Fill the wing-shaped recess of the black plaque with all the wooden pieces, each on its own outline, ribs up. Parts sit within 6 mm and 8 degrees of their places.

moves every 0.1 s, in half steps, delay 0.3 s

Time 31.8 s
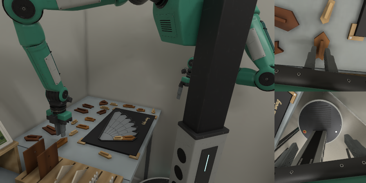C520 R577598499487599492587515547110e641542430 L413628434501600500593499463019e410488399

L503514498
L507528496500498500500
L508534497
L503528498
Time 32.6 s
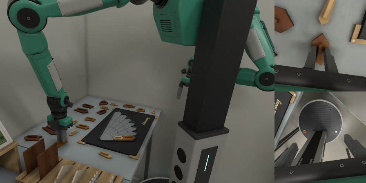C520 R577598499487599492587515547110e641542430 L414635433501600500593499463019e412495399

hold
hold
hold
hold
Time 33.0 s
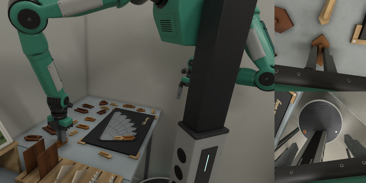C520 R577598499487599492587515547110e641542430 L414635433500600500593500463007e412495399

hold
L502482499500500500506
L504464499
L514452503500502500500
L527452509500506500500
L549464513500514500500
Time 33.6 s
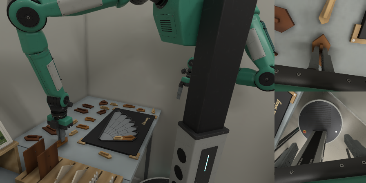C520 R577598499487599492587515547110e641542430 L414632433500600500593500463007e411491399

L572482519500520500500
L595494524499526498500
L607498525497528499500
L613500527500530500500
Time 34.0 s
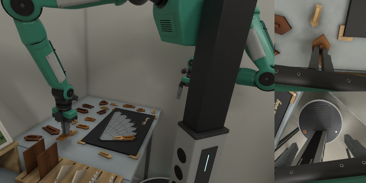C520 R577598499487599492587515547110e641542430 L424625436500600500589500455007e410487398

L617500529500530500500
L614500528500530500500
L615500530500530500500
L614500528500530500500
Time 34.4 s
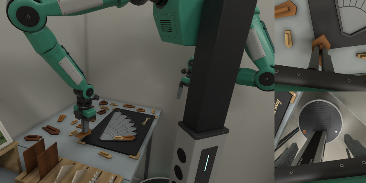C520 R577598499487599492587515547110e641542430 L446625442500600500577500437007e414497397

L615498530500530500500
L616498532500532500500
L611500528500530500500
L603500526500526500500
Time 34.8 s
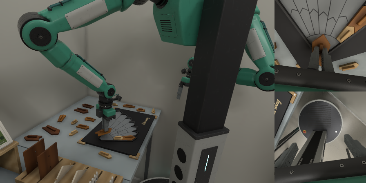C520 R577598499487599492587515547110e641542430 L470625448500600500561500421007e421512397

L584500522500522500500
L560508516499516498500
L539518508
L519514504500502500500
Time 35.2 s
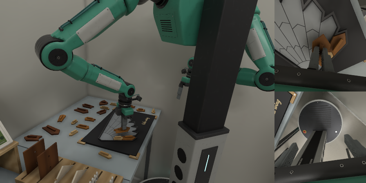C520 R577598499487599492587515547110e641542430 L493625454500600500543500410007e431526400

hold
hold
hold
hold
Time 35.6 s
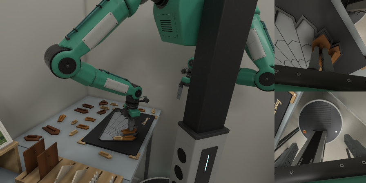C520 R577598499487599492587515547110e641542430 L496627455500600500541500409007e435531401

L500506500
L497514499
L498518501
L503514501
L507510500
L511504498
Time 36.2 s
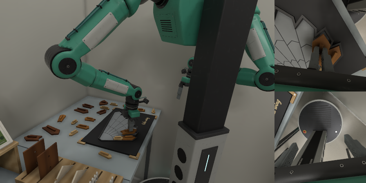C520 R577598499487599492587515547110e641542430 L495629455500600500541500409007e435531401

L509502499
L504504499
hold
hold
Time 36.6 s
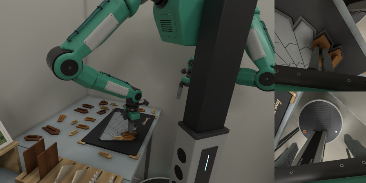C520 R577598499487599492587515547110e641542430 L497631455500600500541500409007e436533401

hold
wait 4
L500500500500500500510
L500500500500500500504
L502492499
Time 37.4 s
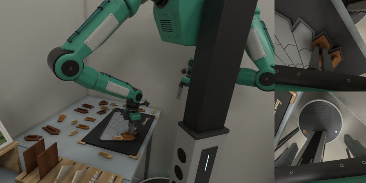C520 R577598499487599492587515547110e641542430 L497632455500600500541500409007e437533401

L502478499
L504468507500498500500
L512466518500494500500
L524472540500484500500
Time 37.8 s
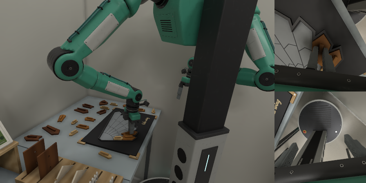C520 R577598499487599492587515547110e641542430 L497630455500600500541500409011e436532401

L538486561500472500500
L550496584498464501508
L561498604498458501500
L566498612501454502500
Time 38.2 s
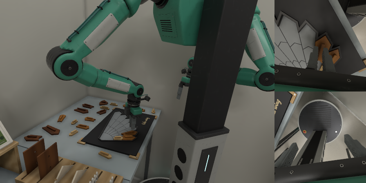C520 R577598499487599492587515547110e641542430 L501625462500600500551500414011e439536403

L567498614501452502500
L568498615500452500500
L566498612500454500500e595552576
L566498612500452500500e596542581
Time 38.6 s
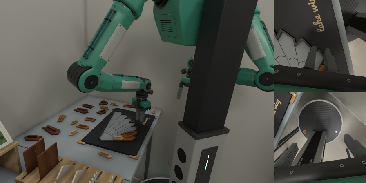C520 R577598499487599492587515547110e641542430 L512625482500600500574500433019e458552415

L564498613501452502500
L561500604503456501500
L554502589502462499500
L539510567502472499500
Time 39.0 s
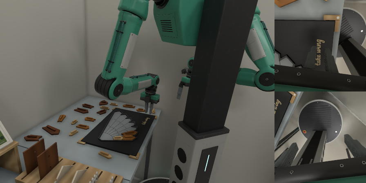C520 R577598499487599492587515547110e641542430 L526625507500600499593499463019e479561433

L528520546500484500500
L514520522501494502500
hold
L500502500502500499500
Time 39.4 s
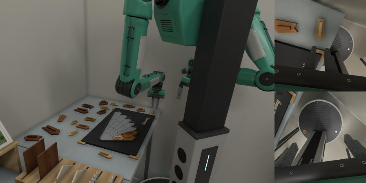C520 R577598499487599492587515547110e641542430 L536627525500600499599500487019e493563445

L499498498
hold
L498500501
L494502506504500499500
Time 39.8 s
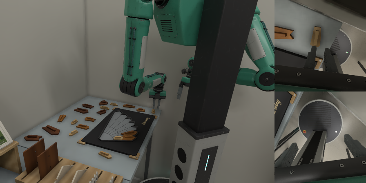C520 R577598499487599492587515547110e641542430 L537629527500600500599500489019e494563446

L492504510507500500500
L490508511507500500500
L490512511506500498500
L490516511506498498500
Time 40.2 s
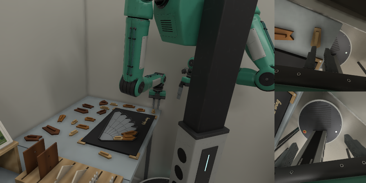C520 R577598499487599492587515547110e641542430 L536630528500600502599500489019e494563446

L494518509504498499500
L498520504
L500518500
L501512497
